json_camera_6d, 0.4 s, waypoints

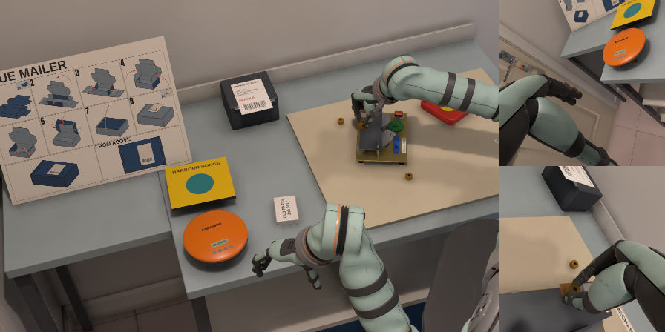R 261 -104 1686, 7 69 72, -60 -54 59, 4, tips 13 28 105, 13 50 106, 5 38 53. L 67 187 1251, 8 70 71, 91 23 -33, 81, tips 13 10 103, 18 -89 104, 3 -89 105. Base. Camera 1222, -8 -70 -71
{"right": {"position": [0.261, -0.104, 1.686], "rotation": [-0.795, 0.474, -0.379, -0.602, -0.542, 0.586], "gripper": 0.004, "thumb": [0.013, 0.028, 0.105], "index": [0.013, 0.050, 0.106], "middle": [0.005, 0.038, 0.053]}, "left": {"position": [0.067, 0.187, 1.251], "rotation": [0.396, -0.679, 0.619, 0.915, 0.231, -0.332], "gripper": 0.081, "thumb": [0.013, 0.010, 0.103], "index": [0.018, -0.089, 0.104], "middle": [0.003, -0.089, 0.105]}, "base": [0.000, 0.000, 0.000]}

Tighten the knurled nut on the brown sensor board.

{"right": {"position": [0.261, -0.104, 1.686], "rotation": [-0.568, 0.617, -0.544, -0.819, -0.363, 0.444], "gripper": 0.005, "thumb": [0.013, 0.027, 0.105], "index": [0.013, 0.052, 0.106], "middle": [0.005, 0.037, 0.054]}, "left": {"position": [0.067, 0.187, 1.251], "rotation": [0.396, -0.679, 0.618, 0.915, 0.232, -0.331], "gripper": 0.081, "thumb": [0.013, 0.010, 0.103], "index": [0.018, -0.089, 0.104], "middle": [0.003, -0.089, 0.105]}, "base": [0.000, 0.000, 0.001]}
